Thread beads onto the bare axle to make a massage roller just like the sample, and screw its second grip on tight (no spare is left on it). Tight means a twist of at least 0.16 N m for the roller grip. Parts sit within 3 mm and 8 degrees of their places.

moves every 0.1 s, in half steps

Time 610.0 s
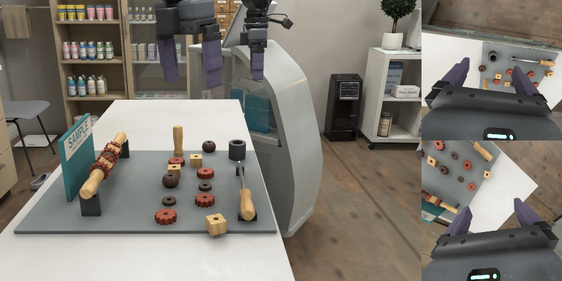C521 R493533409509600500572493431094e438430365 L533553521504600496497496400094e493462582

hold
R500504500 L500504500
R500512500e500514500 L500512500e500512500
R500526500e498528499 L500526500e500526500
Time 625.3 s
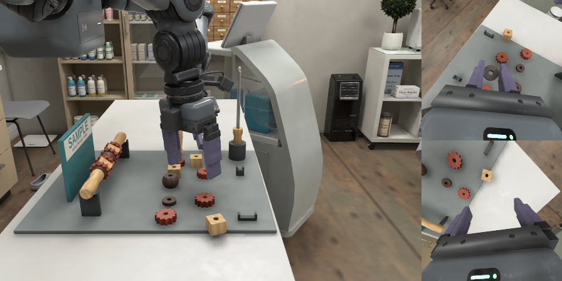C521 R493573409509600500572494431094e438470365 L500584473529564429407500462033e488513594

L516420553500484500500
L518418554500482500500
L517418556500482500500e486438546
L517420556502482501500e487432540
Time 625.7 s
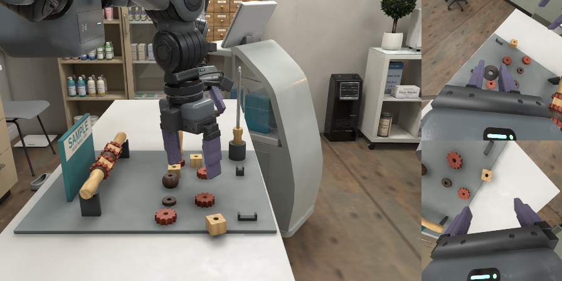C521 R493573409509600500572494431094e438470365 L504566485538564433413500451033e485501606

L517420556501482503500e483434539
L517418556500484500500e476434540
L517422556500484500500
L524424556500484500500
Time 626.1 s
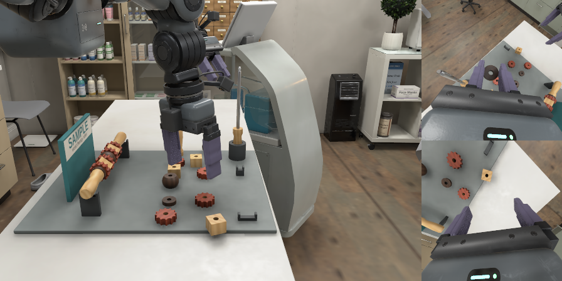C521 R493573409509600500572494431094e438470365 L508548498546564439420500440033e480487615

L540442559502486501500
L553460558502490501500
L555480548
L549498537
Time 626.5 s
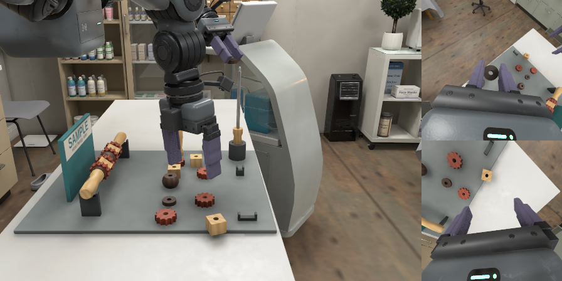C521 R493573409509600500572493431094e438470365 L518538510550565443425500434033e472482623

L532508523
L515512511
L506510502
hold
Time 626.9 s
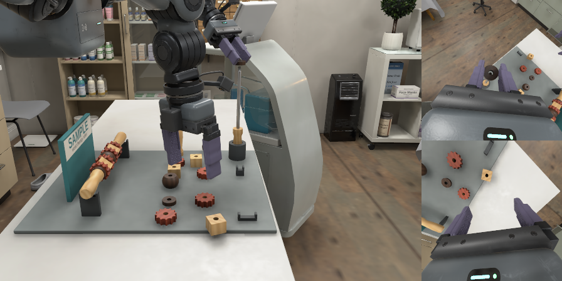C521 R493573409509600500572493431094e438470365 L522540513550565443425500434033e470484626

hold
hold
L498502499
L498506499
L498510499
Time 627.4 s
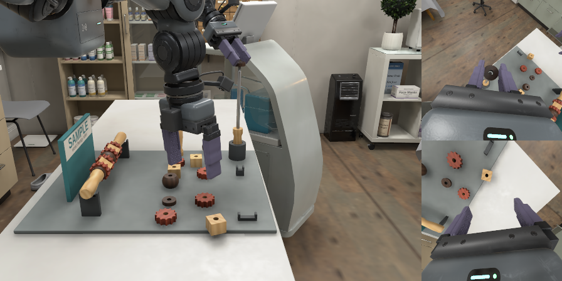C521 R493573409509600500572493431094e438470365 L522541513550565443425500434033e470485626

L500510500
L500508500
hold
hold
hold
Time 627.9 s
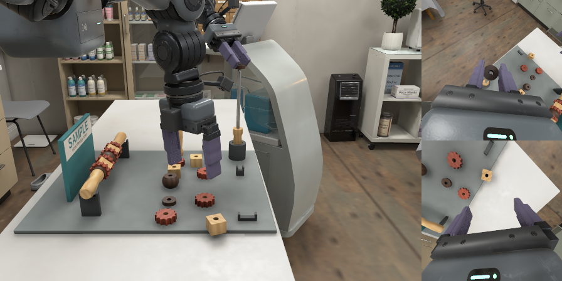C521 R493573409509600500572493431094e438470365 L522543513550565443425500434033e470486626

L500516500
L500534500e503514499
L501560498e505530498
L500580500e504548500
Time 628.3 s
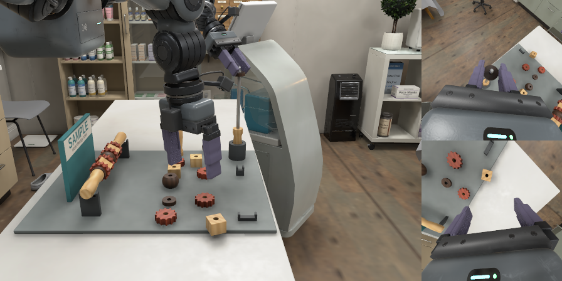C521 R493573409509600500572493431094e438469365 L522550513550565443425500434033e471489625

L498592499e504556502
L500594500498500499500e501556494
L500592500e501554494
L500588500
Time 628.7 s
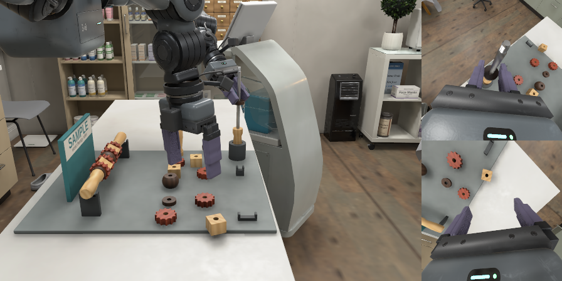C521 R493573409509600500572493431094e438470365 L522571512550564442425500434033e472502624

L499580502
L497566501
L500544500
L500526500500500500515
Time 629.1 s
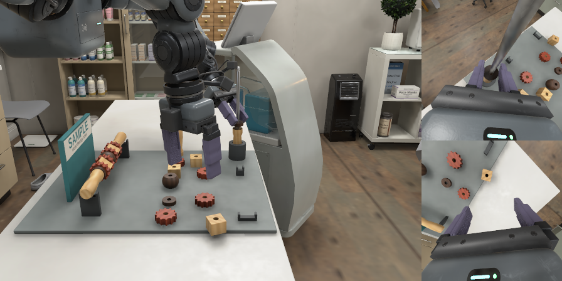C521 R493573409509600500572493431094e438470365 L522585513550564442425500434033e471510622

L500512500
hold
L500500500
hold
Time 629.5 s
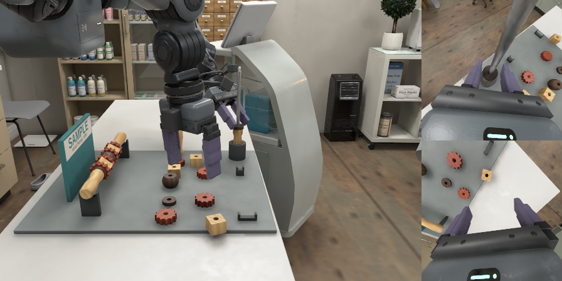C521 R493573409509600500572493431094e438470365 L522587513550564442425500434048e472511622

hold
hold
hold
L491496511
L477492523
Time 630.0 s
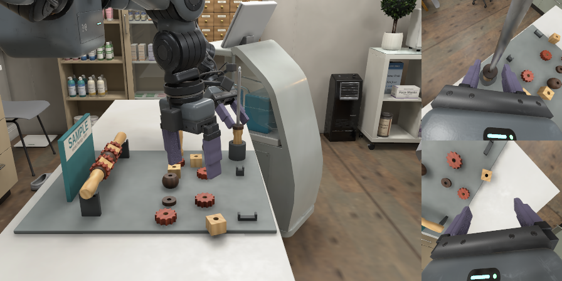C521 R493573409509600500572493431094e438470365 L520586514550564442425500434048e471511623

L454492530
L434492521500502500500e466496533
L429500482500506500500e491508505
L436506437498510499500e524524471
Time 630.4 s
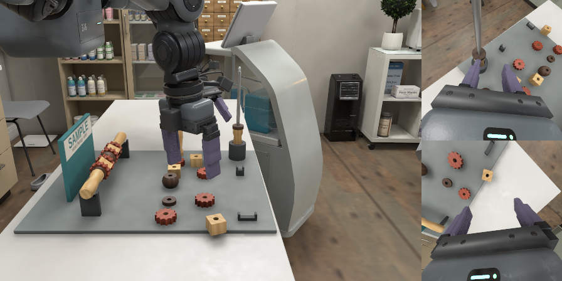C521 R493573410509600501572494431094e438470365 L507585514549564441423500437048e465511628

L448510410498510499500e542536449
L458512405498510499500e548536434
L470512404498510499500e548534425
L478512401498510499518e547534418
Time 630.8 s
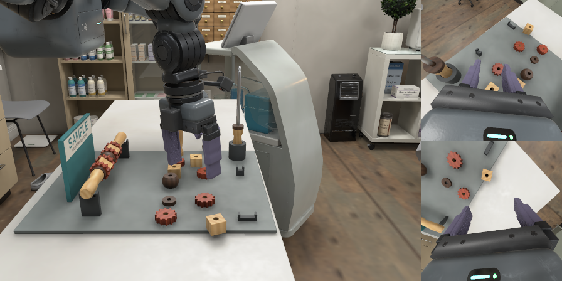C521 R493573409509600500572493431094e438469365 L498588493544563436418500443048e476519614

L486510398498510499500e542530414
L490510398498510499500e536526411
L494510399496512498500e530524411
L496512400496512498500
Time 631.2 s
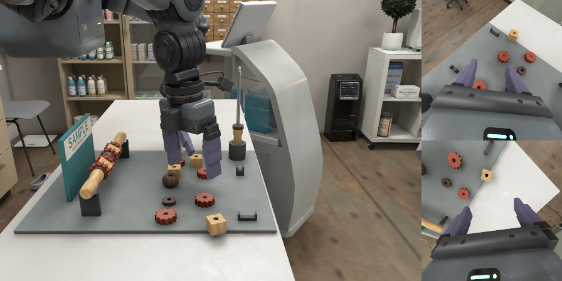C521 R493573409509600500572493431094e438470365 L497591470539561431413500450066e484525594

L496512400498510499500
L498514405498508499500
L500524426498506499500
L501532448500504500500
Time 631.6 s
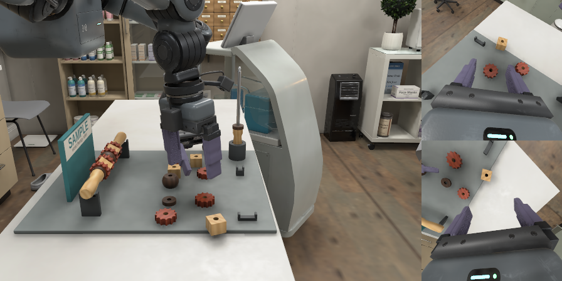C521 R493573409509600500572493431094e438470365 L496595451536560429411499455066e486530576

L503530473
L503522488500502500500
L503512499
hold
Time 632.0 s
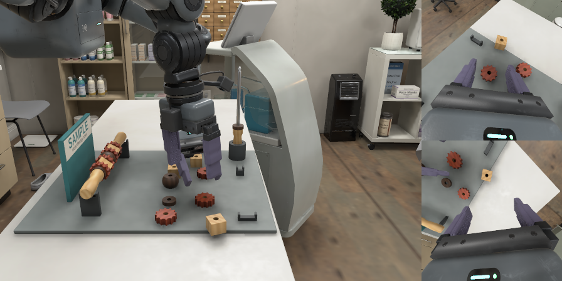C521 R493573409509600500572493431094e438470365 L497599448535560428410499456066e486533571

hold
L500500500
L500502500
L502512496
L502522494
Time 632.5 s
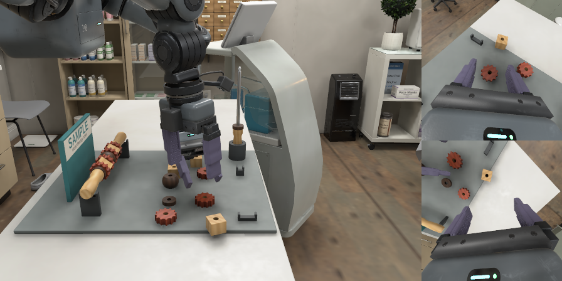C521 R493573409509600500572493431094e438470365 L497601448535560428410500456066e485533571

L504534491
L504542491
L503536493
L502526494499500497460
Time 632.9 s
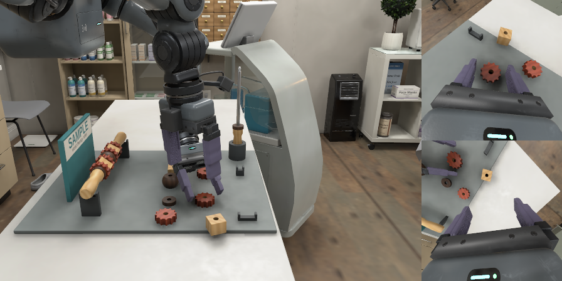C521 R493573409509600500572493431094e438470365 L498608446535560428410500456066e484537568

L502516496501500498460
L501508498500500500460
hold
hold
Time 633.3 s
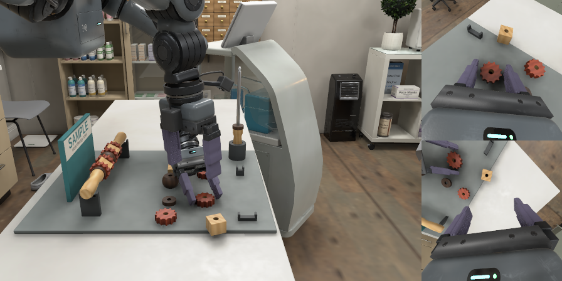C521 R493573409509600500572493431094e438470365 L498610445535560428410500456051e483538566

L500500500500500500460
L500500500500500500460
L500500500500500500490
L500500500500500500490
L500500500500500500490
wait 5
L500482500
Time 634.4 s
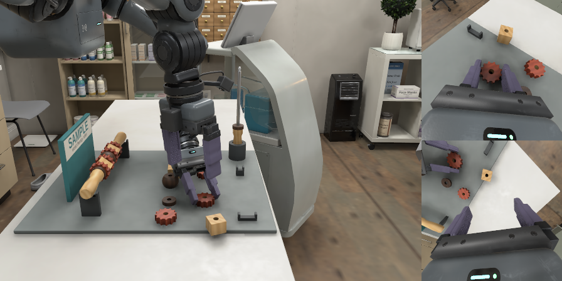C521 R493573409509600500572493431094e438470365 L498610445535560428410500456046e483538566

L501460503
L505434513500498500500
L508416527500496500500
L510412548502494501500
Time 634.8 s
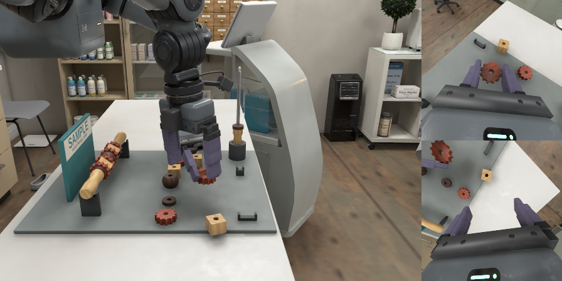C521 R493573409509600500572493431094e438470365 L499594450537560429411500454046e486532572

L513416565500492500500
L516420573500490500500e508450571
L516424573500490500500
L516424573500490500500
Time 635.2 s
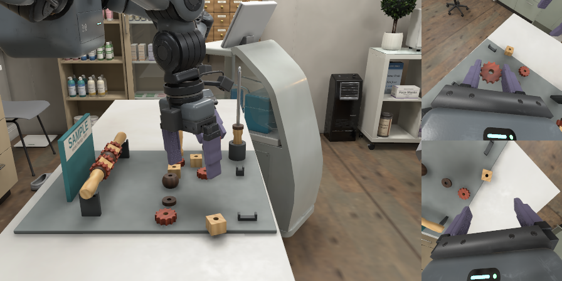C521 R493573409509600500572493431094e438470365 L502576466542560432415500448046e488522588

L516424573502490501500
L517422575502490501500
L518424573500490500500
L516424574499490502500
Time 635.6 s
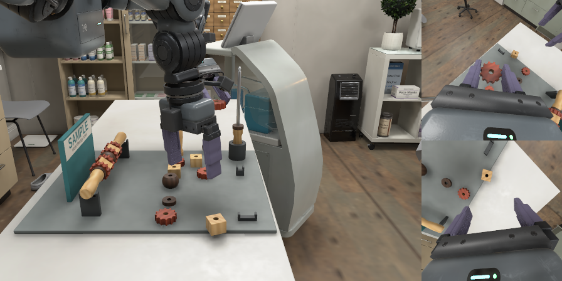C521 R493573409509600500572494431094e438470365 L506559482547560435419500441046e485510602

L516424574499490502500e478434560
L517424575502490501500
L520426574502490501500
L533438575500492500500
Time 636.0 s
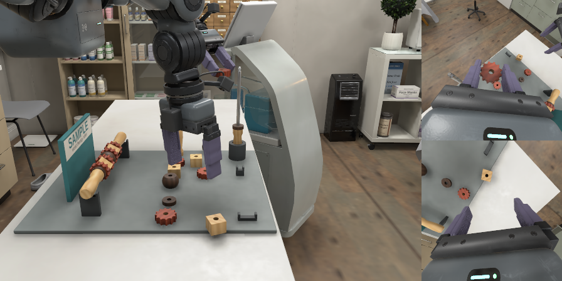C521 R493573409509600500572493431094e438470365 L510542499552560439423500436046e479497616

L546454575500494500500
L553474564
L551492548
L535508530
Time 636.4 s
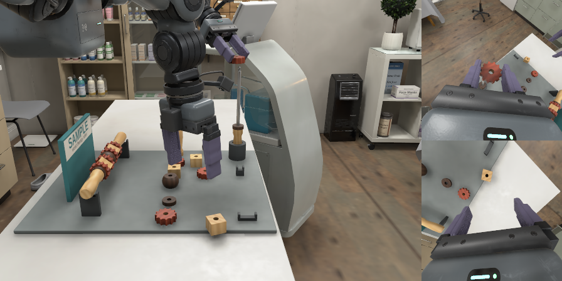C521 R493573409509600500572493431094e438470365 L521538512553560440425500434046e470494627

L518514514
L507510505
hold
hold
hold
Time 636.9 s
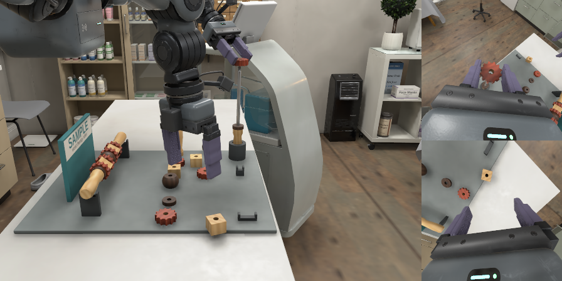C521 R493573409509600500572493431094e438470365 L522540513553560440425500434046e468495628

L500502500
L498506499
L500510500
L500510500
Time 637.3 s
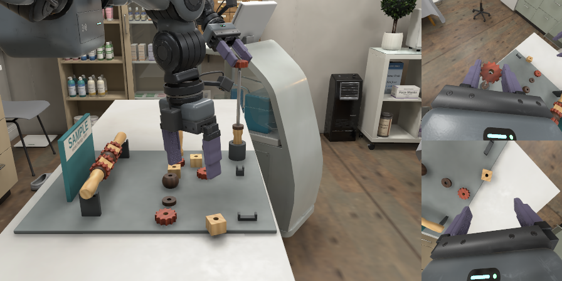C521 R493573409509600500572493431094e438470365 L522541513553560440425500434046e468496628

L500508500
hold
L500502500
hold
hold
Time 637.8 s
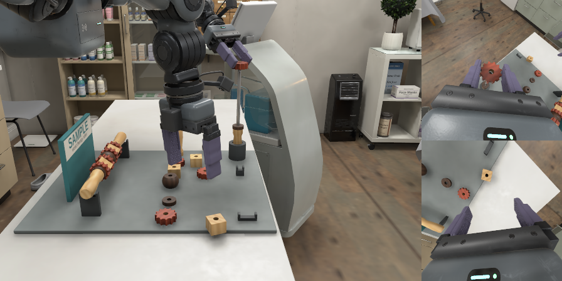C521 R493573409509600500572493431094e438470365 L522542513553560440425500434046e468497628

L500514500e500498500
L500532500e498510499
L500554500
L500576500
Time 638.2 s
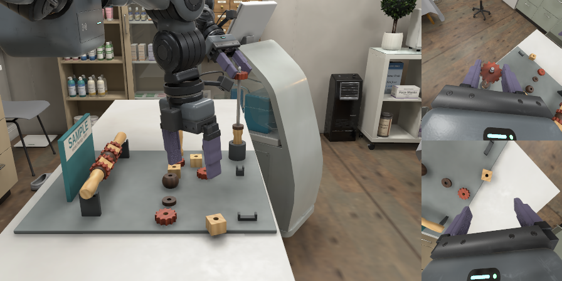C521 R493573409509600500572493431094e438469365 L522551513553560440425500434046e468500628

L500588500
L498588499
L500588500
L500586500500500500500e497540492
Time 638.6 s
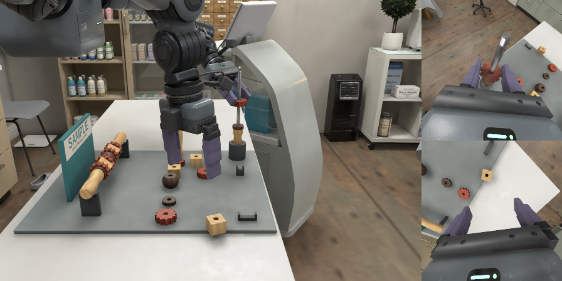C521 R493573409509600500572493431094e438469365 L522571513553560440425500434046e466512628

L497576501
L497558501
L500540500
L500524500500500500516
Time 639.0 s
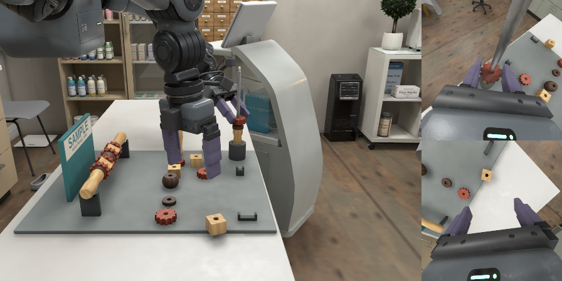C521 R493573409509600500572493431094e438470365 L522583513553560440425500434046e465518626

L500512500
hold
hold
L500500500
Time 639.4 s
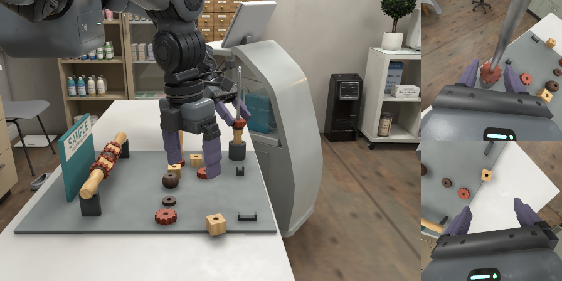C521 R493573409509600500572493431094e438470365 L522584513553560440425500434062e465519626

hold
hold
hold
L490496513
L474492524
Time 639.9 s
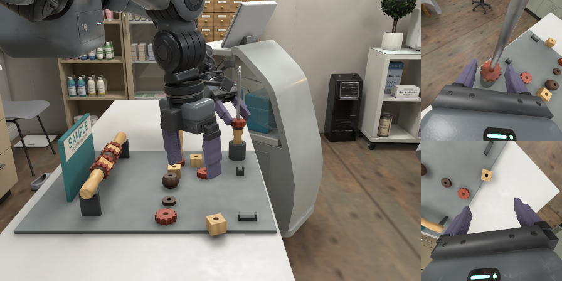C521 R493573409509600500572493431094e438470365 L520583514553560440425500434062e464518627

L451486527501506503500
L431482518504514502500
L424484484506524502500
L426490448506532502500
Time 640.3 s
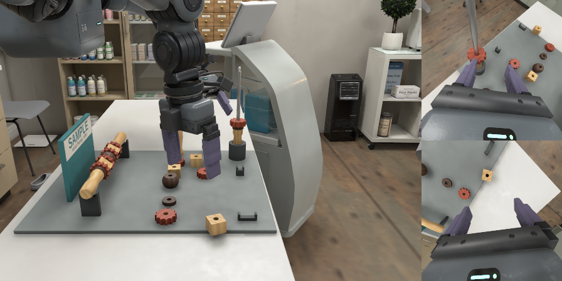C521 R493573409509600501572494431094e438470365 L505580514543563435416501445062e459515632

L430498430506536502500e540498467
L427508431506536502483e546500459
L427518433506536502500e544512454
L424528434505536504500
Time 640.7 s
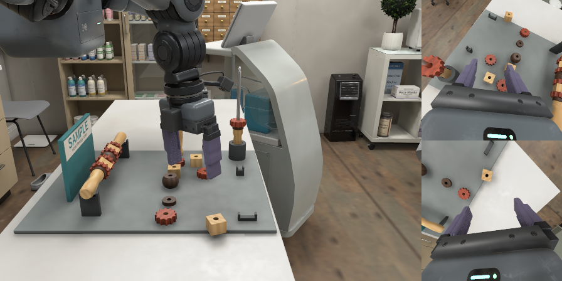C521 R493573409509600500572493431094e438470365 L489582499523566429405501470062e468517624

L428538436503534503500
L435544439502532501500
L449548452502524501500
L469548465501516503500
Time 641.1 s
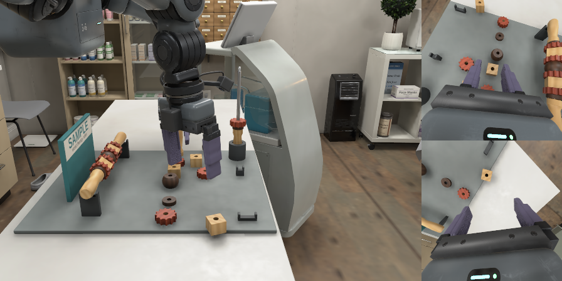C521 R493573409509600500572493431094e438469365 L476592487507568427400500491045e475524612

L485540480
L495526491500502500500
L499512497
hold
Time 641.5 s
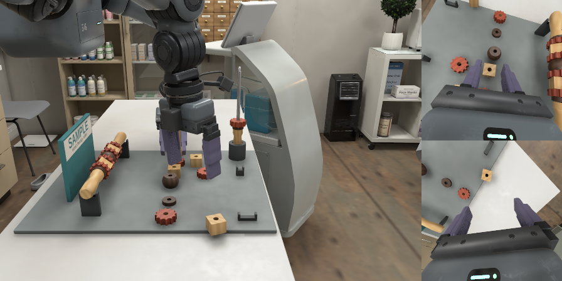C521 R493573409509600500572493431094e438470365 L475597485505568427400499493045e475528609

hold
L502510496
L501524494
L500536491500502500500
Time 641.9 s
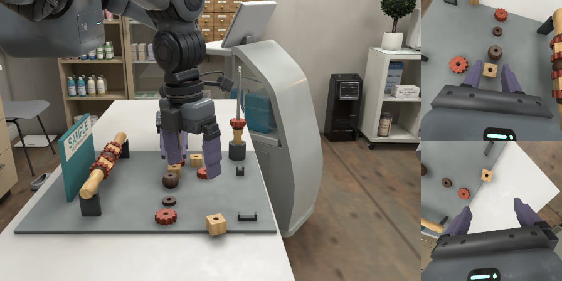C521 R493573409509600500572493431094e438470365 L475601484505568427400499493045e475530608

L500542489
L501536492
L501526494500500500460e503510488
L502516496500500500460
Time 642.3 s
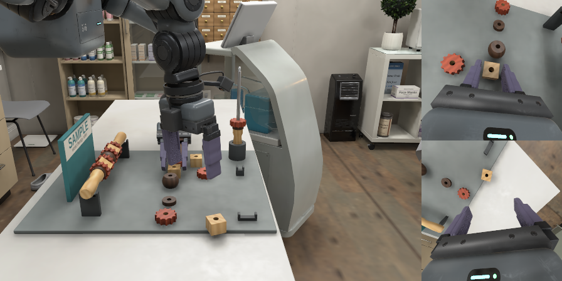C521 R493573409509600500572493431094e438470365 L476608482504568427400499494045e475533604

L501506498500500500460
hold
hold
L500500500500500500466
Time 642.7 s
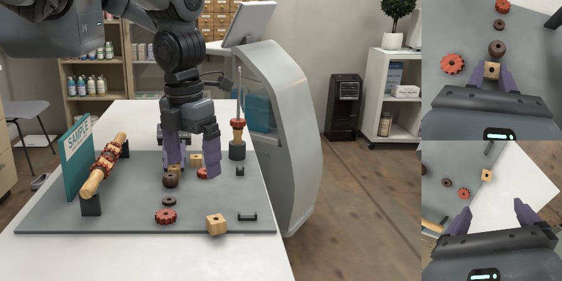C521 R493573409509600500572493431094e438470365 L476608482504568426400499494033e475534604

hold
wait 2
L500486500
L502468501
L507442505501498498500
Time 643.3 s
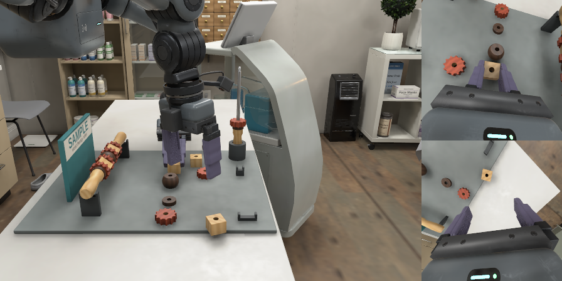C521 R493573409509600500572493431094e438470365 L476603482504568427400500494033e476532605

L513422510500494500500
L524414521500486500500
L533414530500480500500
L539416536500476500500
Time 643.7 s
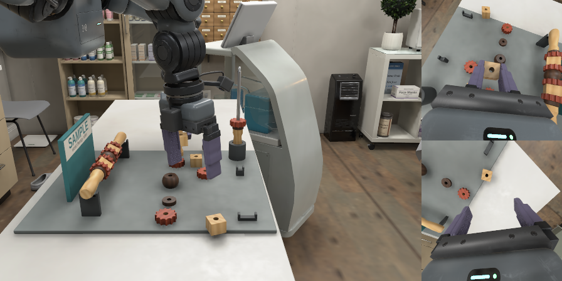C521 R493573409509600500572494431094e438470365 L482584487513568428402500482033e476523611

L542416538500474500500e498440534
L542418538500474500500
L542418538500474500500
L540420539500474500500
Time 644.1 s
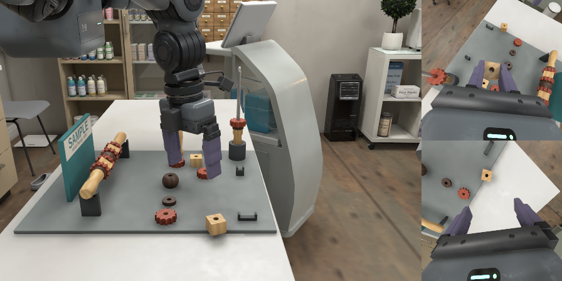C521 R493573409509600500572493431094e438470365 L491566496528567431407500462033e475510619

L542418538502474501500
L542418538502474501500
L544418539500474500500
L546420540500474500500e493432510
